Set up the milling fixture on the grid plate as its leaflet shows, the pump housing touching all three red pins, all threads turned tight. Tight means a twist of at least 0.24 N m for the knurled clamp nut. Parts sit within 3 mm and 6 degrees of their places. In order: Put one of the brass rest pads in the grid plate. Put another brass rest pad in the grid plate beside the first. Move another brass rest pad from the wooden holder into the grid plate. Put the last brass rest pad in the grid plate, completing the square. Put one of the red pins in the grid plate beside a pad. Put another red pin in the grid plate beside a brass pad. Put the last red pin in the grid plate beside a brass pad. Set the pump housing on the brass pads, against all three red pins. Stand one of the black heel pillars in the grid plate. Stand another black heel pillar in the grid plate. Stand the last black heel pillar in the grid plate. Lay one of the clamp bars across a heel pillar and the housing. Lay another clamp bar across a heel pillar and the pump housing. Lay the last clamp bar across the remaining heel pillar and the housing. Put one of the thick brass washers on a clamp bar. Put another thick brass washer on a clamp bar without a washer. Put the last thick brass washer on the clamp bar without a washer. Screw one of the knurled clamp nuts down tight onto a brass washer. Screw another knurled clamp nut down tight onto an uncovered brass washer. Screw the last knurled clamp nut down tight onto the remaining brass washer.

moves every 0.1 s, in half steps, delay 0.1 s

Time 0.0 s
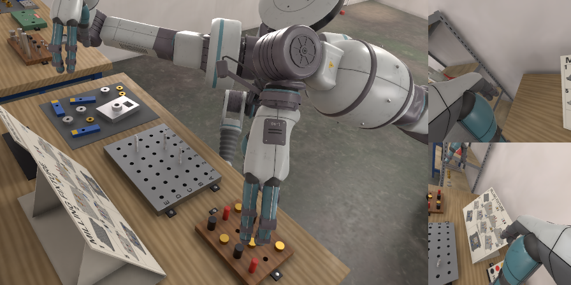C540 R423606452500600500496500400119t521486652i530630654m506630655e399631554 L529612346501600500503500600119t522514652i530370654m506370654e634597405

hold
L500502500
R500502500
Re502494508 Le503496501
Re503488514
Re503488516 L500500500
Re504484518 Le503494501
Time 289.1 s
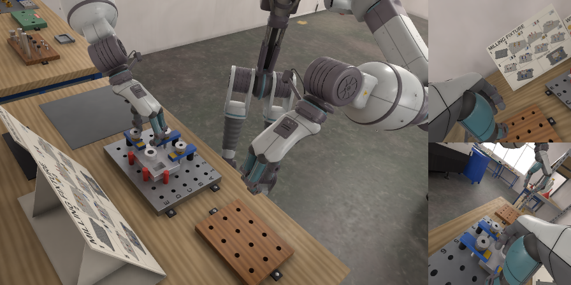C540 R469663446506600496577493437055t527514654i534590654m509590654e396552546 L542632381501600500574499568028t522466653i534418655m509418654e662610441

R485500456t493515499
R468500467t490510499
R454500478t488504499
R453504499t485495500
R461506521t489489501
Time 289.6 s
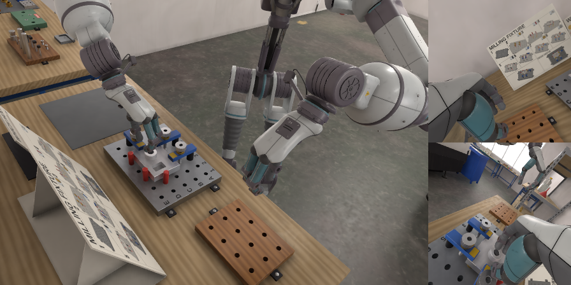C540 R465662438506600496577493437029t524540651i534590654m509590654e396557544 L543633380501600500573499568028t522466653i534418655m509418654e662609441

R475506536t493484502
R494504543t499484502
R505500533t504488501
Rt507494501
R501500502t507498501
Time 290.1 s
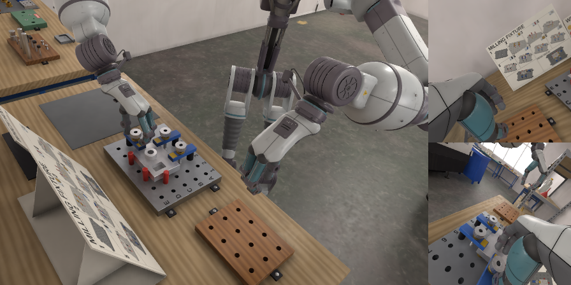C540 R461663447506600495578493437048t515521653i534590654m509590654e396548548 L542632381501600500574499568028t522466653i534418655m509418654e662610441

Rt506501501
Rt505503501
Rt504504500
R504500503t503505500
R518500509
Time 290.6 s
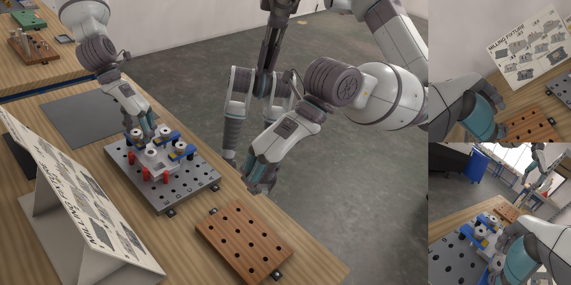C540 R461663447506600495578493437048t522521654i534590654m509590654e396548548 L542633380501600500574499568028t522466653i534418655m509418654e662610441

R531500514t501505499
R539500503t500507499
R540500485t500508499
R529500468
R514500455t497507499
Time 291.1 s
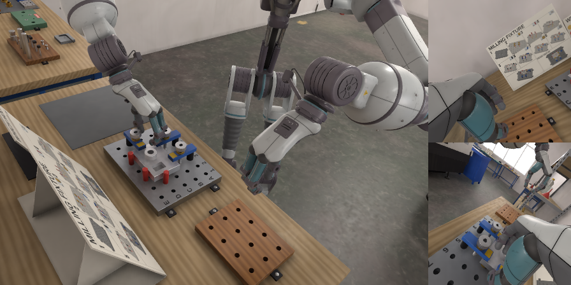C540 R468663448506600496577493437047t525523654i534590654m509590654e396550546 L542632381501600500574499568028t522466653i534418655m509418654e662610441

R492500455t494505499
R472500460t491503499
R459502475t489496500
R453504494t490491501
R457504516t494487502
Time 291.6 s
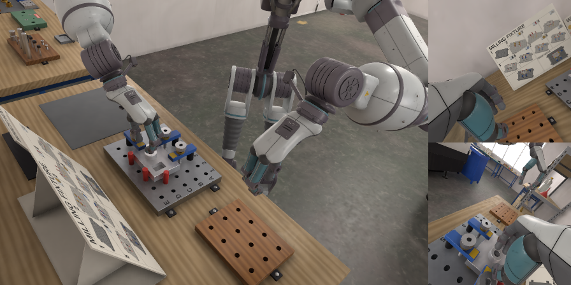C540 R466663438506600496577493437032t520537651i534590654m509590654e396558544 L543633380501600500573499568028t522466653i534418655m509418654e662610441

R467504534t498486502
R489500541t501490501
R508498540t503494501e502470519
R525500532t504498501
R536500518t504501501
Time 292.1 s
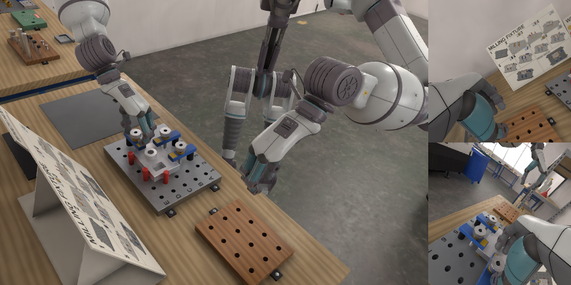C540 R462663447506600495578493437049t517521653i534590654m509590654e396549548 L542632381501600500574499568028t522466653i534418655m509418654e662610441

R538500501t504503500
R536500483t503505500
R529500468t502508499
R515500457t499511499
R493500454t495511499
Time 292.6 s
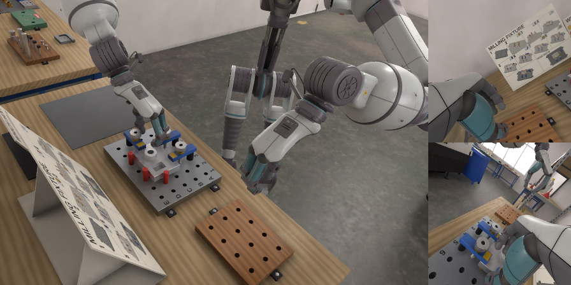C540 R470663446506600496577493437051t526518654i534590654m509590654e396553546 L542632381501600500574499568028t522466653i534418655m509418654e662610441

R474502459t491508499
R458502474t489501499
R450504493t488495500
R452504515t490489501
R464504531t495485502
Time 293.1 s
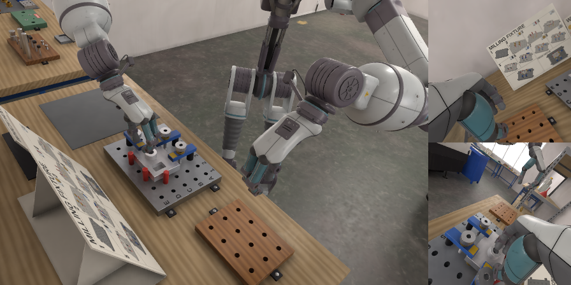C540 R463663438506600496577493437032t518538651i534590654m509590654e396557544 L543633380501600500573499568028t522466653i534418655m509418654e662610441

R487502542t500487501
R508500543t503491501
R525500532t504495501
R536500518t504499501
R538500500t504503500
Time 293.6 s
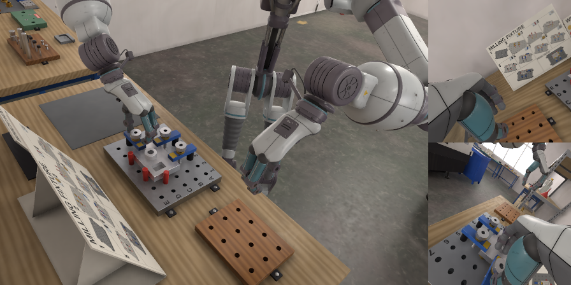C540 R464663448506600495578493437050t517519653i534590654m509590654e396548548 L542632381501600500574499568028t522466653i534418655m509418654e662610441

R536500483t504506500
R529500468t502509499
R515500457t499512499
R493498454t495511499
R475500457t491509499
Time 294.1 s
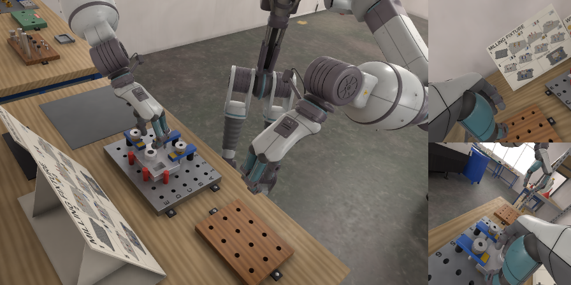C540 R471664443506600496577493437047t531522654i534590654m509590654e396555545 L542632381501600500574499568028t522466653i534418655m509418654e662610441

R457500467t489506499
R449504482t486498500
R465508497t488491501
Rt491487502
Rt495488501
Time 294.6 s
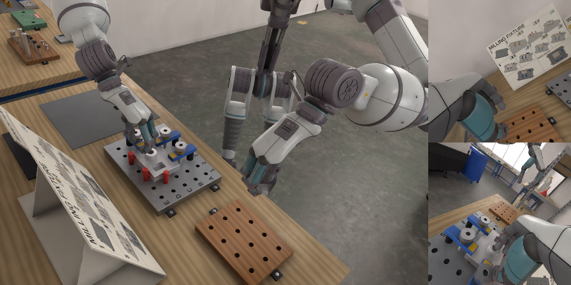C540 R463664438506600496577493437036t518533652i534590654m509590654e396556544 L542633380501600500573499568028t522466653i534418655m509418654e662610441

R500498500t499491501
R497500504t504497500
R487500515t506501500
R480500527t506502500
R489500541t507501501
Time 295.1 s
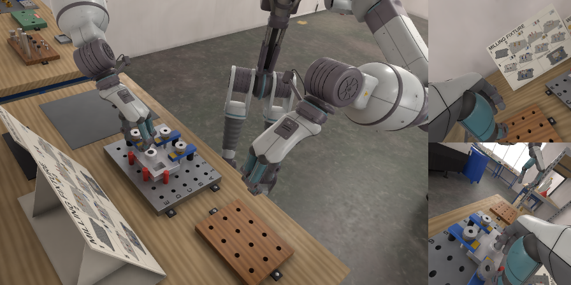C540 R461663440506600495578493437044t517525652i534590654m509590654e396554545 L542633380501600500573499568028t522466653i534418655m509418654e662610441

R501502544501492502500
R500500533503462505500t507502500
R496500520503430507500t505503500
R492500506505410506500t500501500
R491502500504400505500t498500500
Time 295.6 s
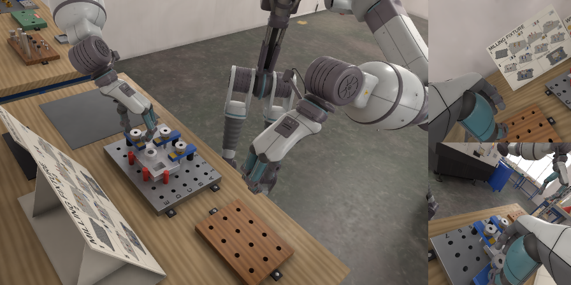C540 R460663449503600497595497468043t524526653i534590654m509590654e396553546 L542632381501600500573499568028t522466653i534418655m509418654e662610441

R495502498504394503500
R499500498504390503500t498500500
R501500497504408503500t499503500i500498500m500498500
R500500496504452503500t499505500i500496500m500496500
Ri500496500
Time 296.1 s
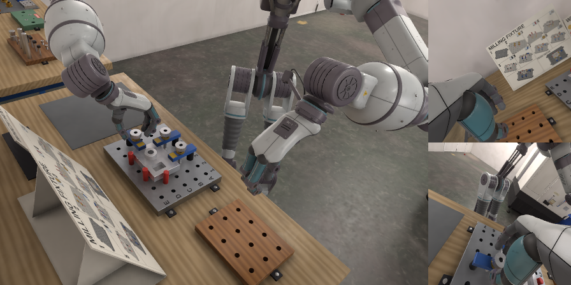C540 R459664448503600500585498553041t522527653i534589654m509589654e399581531 L542633380501600500573499568028t522466653i534418655m509418654e662610441

Rt500504500i500496500m500496500
R498500501501500502500t500504500i500496500m500496500
Rt500504500i500496500m500496500
Rt500504500i500496500m500496500
Rt500499500i500496500m500496500
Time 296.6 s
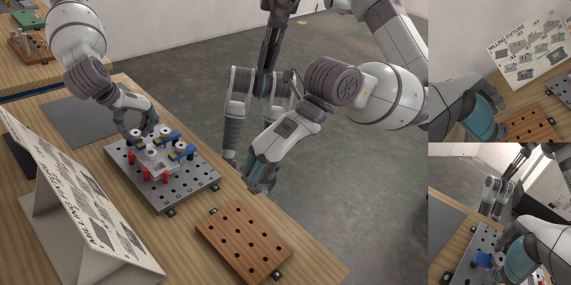C540 R459664448502600501584498555030t521533653i534583654m509583654e399583529 L542632380501600500574499568028t522466653i534418655m509418654e662610441

Ri500496500m500501500
Rt500506499i500499500m500499500
Rt501519495i499494498m500494497
Rt502525493i498491497m500490496
Rt502524493m500490496
Rt502521494
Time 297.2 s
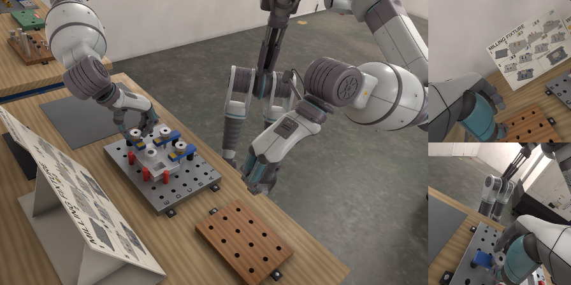C540 R458664448502600501584498555025t521535653i534580654m509582654e399583529 L542633380501600500574499568028t522466653i534418655m509418654e662610441

hold
Rt502524493i499490497m499489497
Rt503527491i499488496m499488495
Rt503530490i498487496m499486495
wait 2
R503500501500508500500
R503500501500526500500
R503500501500542500500
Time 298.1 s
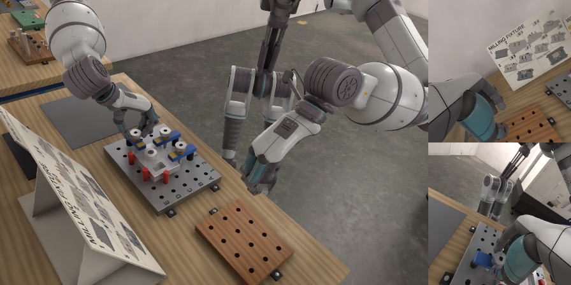C540 R459664448502600501586498551024t521536653i533579654m509581654e399583530 L542633380501600500574499568028t522466653i534418655m509418654e662610441

R503500501499548498500
R503500501499548498500
R502500499499548498500t507530489i498490496
R503500496499548498500
R503498496500548500500
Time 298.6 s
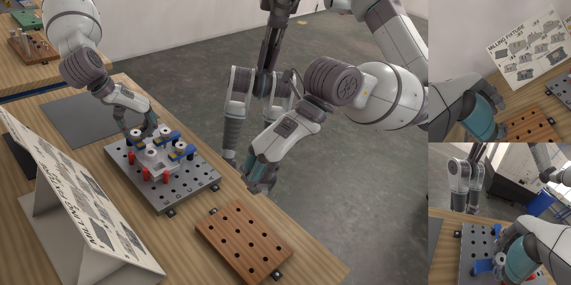C540 R459664449502600500599498511023t518536653i534577653m509582654e397571538 L542632381501600500574499568028t522466653i534418655m509418654e662610441

R504498498498548501500
R504498498497548499500
R502498499497548499500t510529490m499486494
R502498499499548498500
R502498499499548498500t513529490
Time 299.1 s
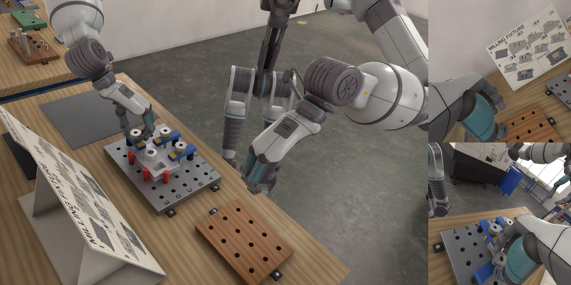C540 R459664449501600500595499468022t516537652i534578653m509582654e396556544 L542632380501600500574499568028t522466653i534418655m509418654e662610441

R500498500498550501500
R497498499498550501500
R497498499498548501500e504456509
R499498498498540501500t515529490m499484493
R499498498497524499500
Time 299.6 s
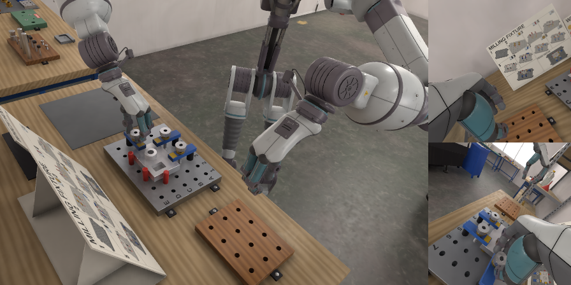C540 R459664449501600499573499432023t515537652i534578653m509583654e397544547 L542632380501600500573499568028t522466653i534418655m509418654e662610441

hold
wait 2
Rt504517495i498494498m500490496
Rt501503500i500499500m500498500
Rt500499500i500501500m500501500
hold
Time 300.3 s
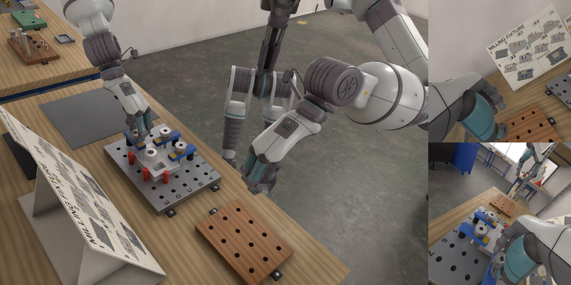C540 R459664449501600498568498427023t523537653i534578653m508583654e397541547 L542632380501600500574499568028t522466653i534418655m509418654e662609441

Rt500500499i500501499m500501499
Rm500501500
Rt500497500i500503500m500504500
Rt499491500i499509501m500508500
Rt498490500i499512501m501506500
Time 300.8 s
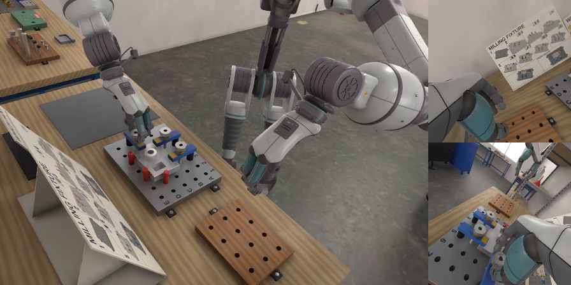C540 R459664449501600498568498427031t523533653i535582653m508587654e397541547 L542633380501600500573499568028t522466653i534418655m509418654e662609441

Rt499494500i499508501m501503500
Ri500502501m501499501
Rm500499500
hold
Rt499500501
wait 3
R498500501501480502500
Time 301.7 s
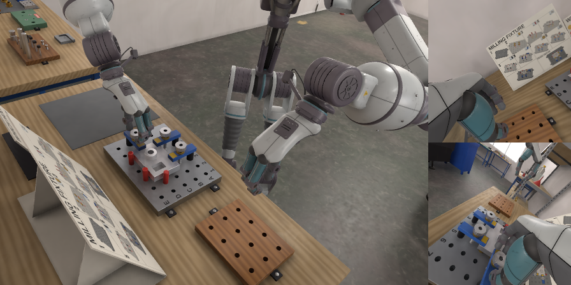C540 R459664449501600498568498427044t521525654i534590655m509590654e397541547 L542633380501600500574499568028t522466653i534418655m509418654e662609441

R499500498501462502500
R501500497502454499500
R501500497501454497500
R501500497501442497500
R499500498500420500500
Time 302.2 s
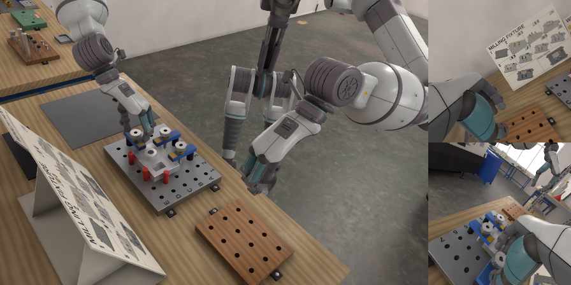C540 R459664449502600499587498451044t521525654i534590655m509590654e396549547 L542633380501600500574499568028t522466653i534418655m509418654e662609441

R499502498501422502500t500504500i500496500m500498501
R498500496503456501500t500506500i500494500m500496501
R499500498503486501500t500506500i500494500m500495500
Rt500506500i500494500m500494500
Rt500505500i500494500m500494500
